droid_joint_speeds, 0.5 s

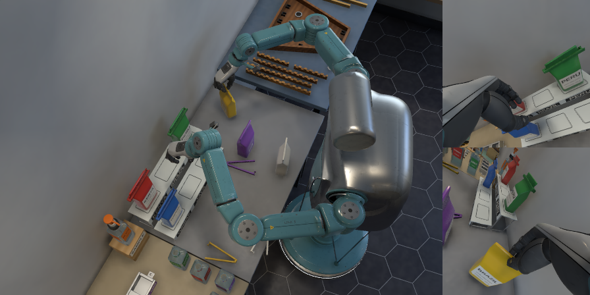R joints 81 63 -72 98 85 -58 -3, 543 -295 200, 0 -1 -100, 81 59 -1, 2, tips 15 37 124, 21 54 126, 4 55 125. L joints 103 26 -74 85 63 -89 56, 600 115 350, -1 -1 -100, -100 -1 1, 28, tips 15 -25 125, 21 -69 126, 4 -68 125. Torso joints 314. Base. Camera 272 676 1641, 14 -43 -89, -98 -20 -6

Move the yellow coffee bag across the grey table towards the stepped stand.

[0.07, -0.31, -0.12, 0.33, -0.77, -0.28, 1.35, 1.00, 0.000, 0.000, 0.000, 0.000, 0.000, 0.000, 0.000, 0.000, 0.000, 0.00, 0.00, 0.00, 0.00, 0.00, 0.00, 0.00, 0.71, 0.000, 0.000, 0.000, 0.000, 0.000, 0.000, 0.000, 0.000, 0.000, 0.002, 0.000, 0.000, 0.000]
